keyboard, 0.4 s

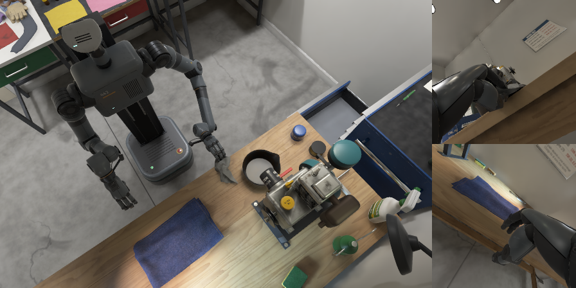R -451 1161 258, 10 99 -13, 54 -16 -83, 60, tips 17 9 124, 27 85 125, 6 85 125, -16 85 121. L -46 1240 464, 53 31 -79, -17 95 26, 0, tips 16 -47 119, 24 -57 124, 6 -57 123, -13 -53 121. Base. Camera 2045, -5 91 40, 100 5 0

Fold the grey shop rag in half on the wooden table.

L> d3 r29 s8 i4 j2
